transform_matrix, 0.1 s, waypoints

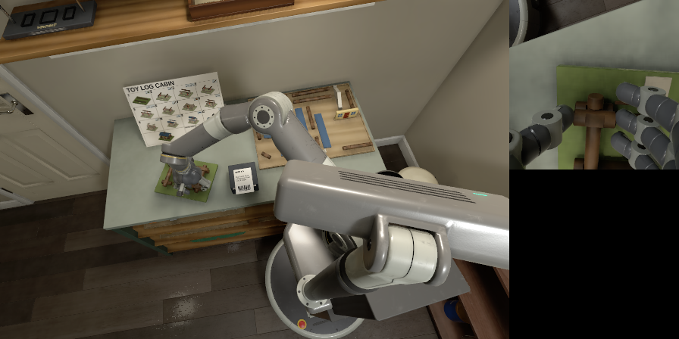R 470 462 60, -1 0 -100, 47 88 -1, 43, tips 0 -33 176, 30 31 178, 0 33 178, -30 31 178. Base. Camera -70 266 1137, 45 -6 -89, -27 -96 -7
matrix: -0.881 0.472 -0.012 0.470 0.472 0.882 -0.005 0.462 0.008 -0.010 -1.000 0.060; gripper: 0.043; thumb: 0.000 -0.033 0.176; index: 0.030 0.031 0.178; middle: 0.000 0.033 0.178; ring: -0.030 0.031 0.178
base: 0.000 0.000 0.000

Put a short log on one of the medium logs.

matrix: -0.882 0.471 -0.013 0.470 0.471 0.882 -0.003 0.462 0.010 -0.009 -1.000 0.059; gripper: 0.028; thumb: 0.000 -0.030 0.176; middle: 0.000 0.029 0.177
